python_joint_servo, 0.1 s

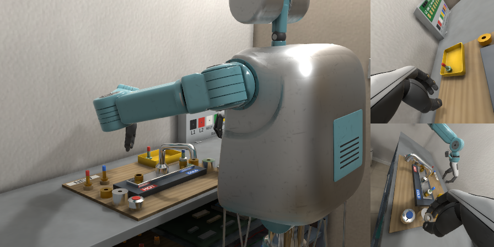R joints 108 74 -119 142 59 -44 33, 347 -198 136, 0 0 -100, 70 72 0, 19, tips 15 31 124, 24 65 125, 7 64 125. L joints 78 22 -80 77 61 -54 9, 600 47 108, 9 8 -99, -69 72 -1, 21, tips 15 -29 125, 24 -65 126, 7 -65 125. Torso joints 353. Base. Camera -545 1053 546, 64 -73 -23, -75 -66 0
right.servo_j([1.877, 1.294, -2.083, 2.479, 1.023, -0.763, 0.573])
right.gripper.move(0.019)
right.move_thumb(0.015, 0.031, 0.124)
right.move_index(0.024, 0.065, 0.125)
right.move_middle(0.007, 0.064, 0.125)
left.servo_j([1.368, 0.376, -1.400, 1.335, 1.069, -0.935, 0.159])
left.gripper.move(0.021)
left.move_thumb(0.015, -0.029, 0.125)
left.move_index(0.024, -0.065, 0.126)
left.move_middle(0.007, -0.065, 0.125)
torso.move(0.353)
base.move(0.000, 0.000, 0.000)

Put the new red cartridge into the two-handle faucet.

right.servo_j([1.878, 1.294, -2.082, 2.479, 1.023, -0.764, 0.574])
right.gripper.move(0.003)
right.move_thumb(0.015, 0.037, 0.122)
right.move_index(0.024, 0.061, 0.124)
right.move_middle(0.007, 0.061, 0.124)
left.servo_j([1.337, 0.536, -1.353, 1.412, 1.178, -0.926, 0.044])
left.gripper.move(0.020)
left.move_index(0.024, -0.066, 0.126)
left.move_middle(0.007, -0.064, 0.125)
